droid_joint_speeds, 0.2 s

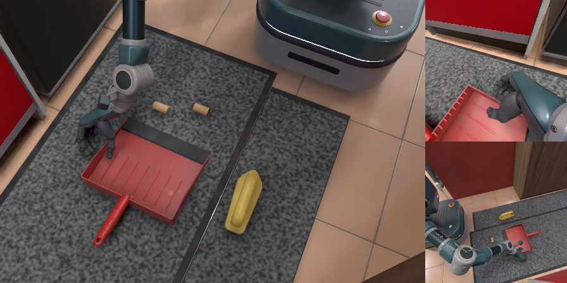R joints 72 50 -121 69 -149 36 -11, 637 -403 35, 56 27 -78, 16 -96 -22, 42, tips 15 18 124, 21 75 125, 4 75 125, -12 75 121, -27 79 109. Torso joints 11. Camera 959 18 1021, -42 -16 -89, -40 91 3

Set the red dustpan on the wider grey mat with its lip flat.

[0.09, 0.07, 0.00, 0.13, 0.03, 0.07, -0.06, 0.57, 0.000, 0.000, 0.000, 0.000, 0.000, 0.000, 0.000, 0.000, 0.000, 0.000, 0.000, 0.000, 0.000, 0.000, 0.000, 0.000]
